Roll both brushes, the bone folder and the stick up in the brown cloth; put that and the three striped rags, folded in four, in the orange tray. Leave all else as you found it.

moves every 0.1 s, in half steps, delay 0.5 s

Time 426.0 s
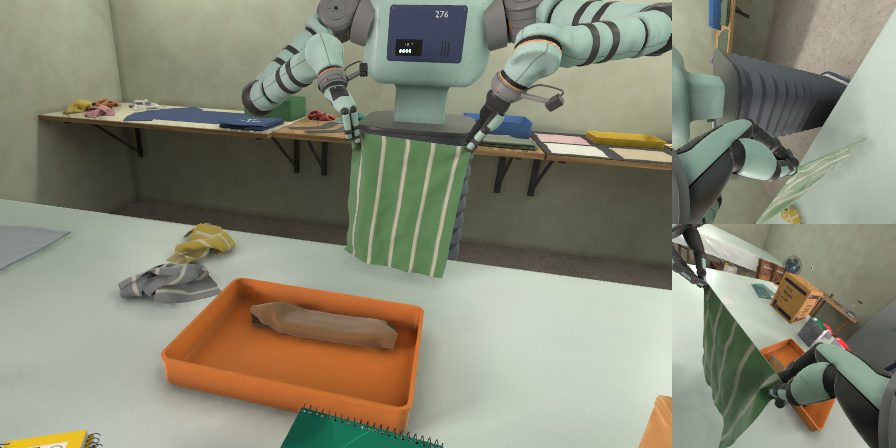C522 R508542478526597502510500400000t515536605i519542606m505528599e448528550 L565541464446582482489471405000t512463604i518460605m504461605e650483476

R490524471493500499500 L493526473494494500500
R490526470493500499500 L493526473492496501500
R490526470494500500500 L492526471493496503500
R492526471494502500500 L492526471493494503500
R492526471493502499500 L495526472490494502500
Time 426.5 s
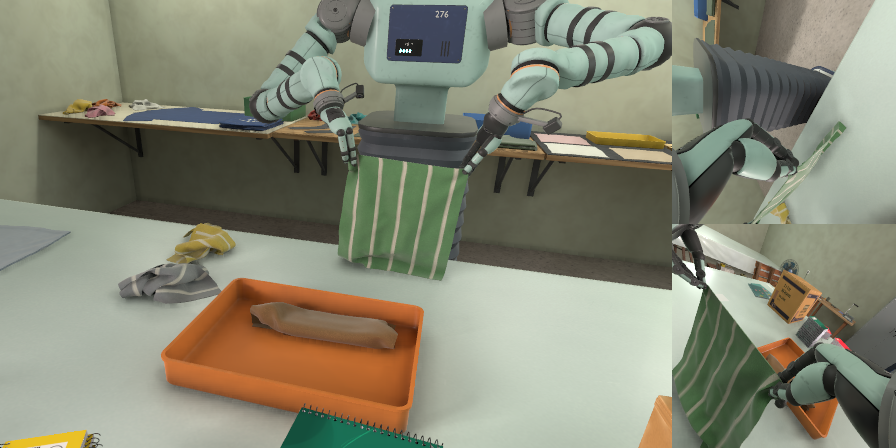C522 R507551472526597497510495401000t515536605i519542606m505528599e452534554 L563550457446580476492466406000t512463604i518460605m504461605e647489475

R492526471493500499500 L493526473490494502500
R490526471494500500500 L493526473490494502500
R490526471494500500500 L493528473490494502500
R492524471 L493526473490494502500e484514498
R490524471496500500500 L493524473490494502500
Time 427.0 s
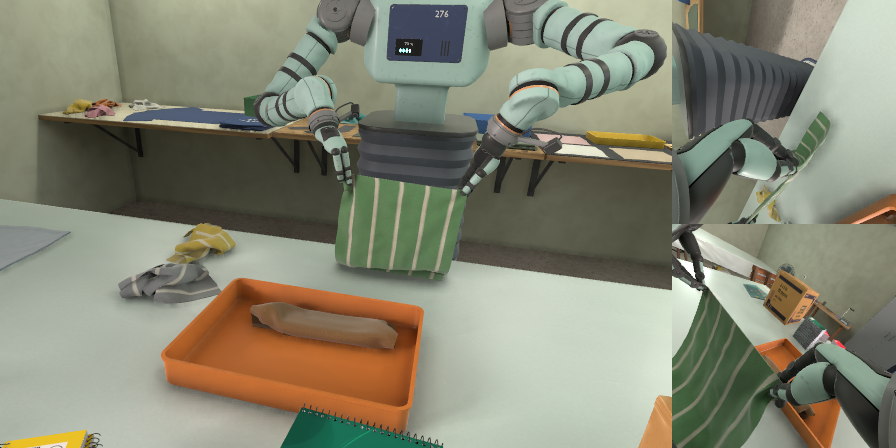C522 R504560463526596492509489401000t515536605i519542606m505528599e455536553 L561559448445578469496460408000t512463604i518460605m504461605e643495475

R490524471493502499500 L494526474492494501500
R493524473493502499500 L494526474492496501500
R491526473494500500500 L493526473493496503500
R490528471494500500500 L493528473493494503500
R492528471493500499500 L493530473492494501500
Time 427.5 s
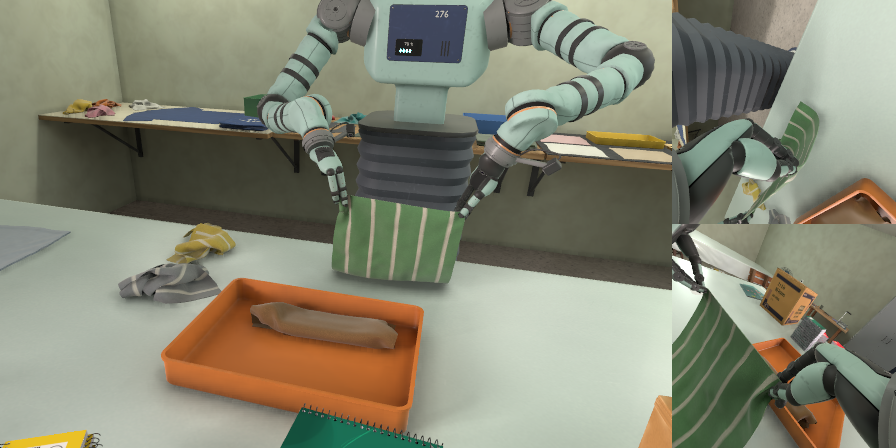C522 R502568454527596488510485402000t515536605i519542606m505528599e458536550 L559567440446574460502453412000t512462604i518460605m504461605e639500475

R491526473493500499500 L494528474492496501500
R490522476494500500500 L495524476492496501500
R494516481 L498518484494496500500
R497510488496502500500 L498510490
R498502494 L500504496496498502500
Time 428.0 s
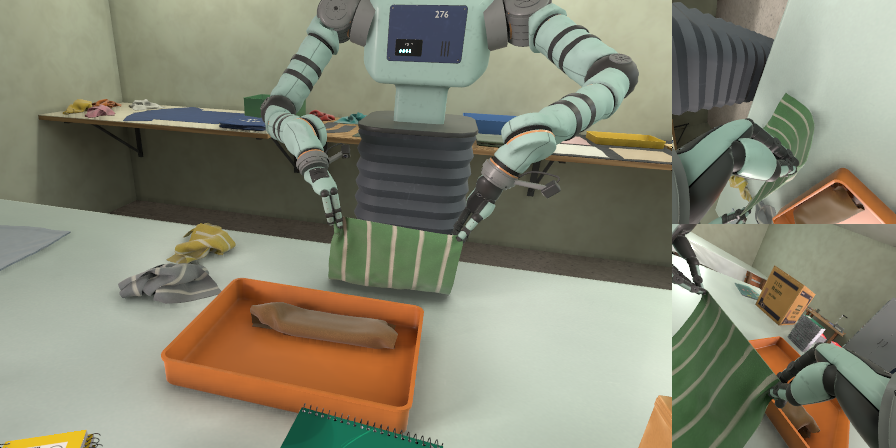C522 R500576446527595483510480402000t515536605i519542606m505528599e461537546 L556575432446570453506447415000t512462604i518460605m504461605e633506475

hold
hold
hold
hold
R502490510502500499500 L501488508502500499500
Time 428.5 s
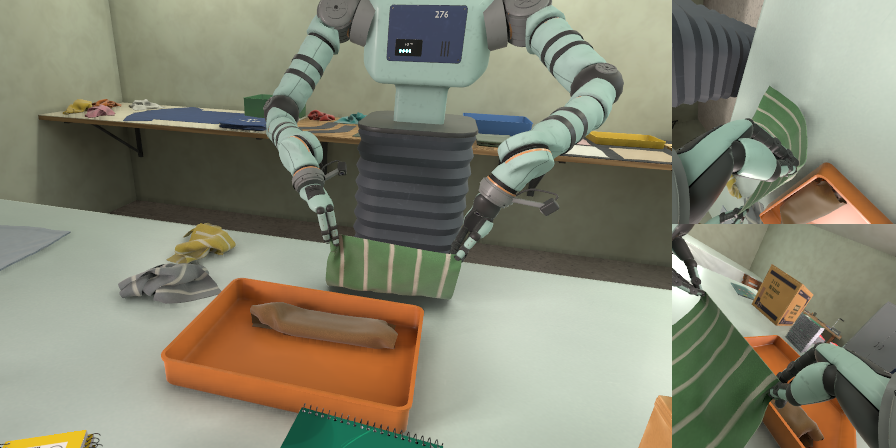C522 R498582440527594479509476403000t515536605i519542606m505528599e464536542 L555581426447567448509444418000t512462604i518460605m504461605e627510476

R506480519 L505478517506502498500
R507472527504498500500 L508470525508504499500
R507466534506498500500 L508464531508506499500
R511460537506500500500 L511460537508506499500
R512458539506500500500 L512456539510506498500
R510458541508500499500 L512454539512506497500e523466493
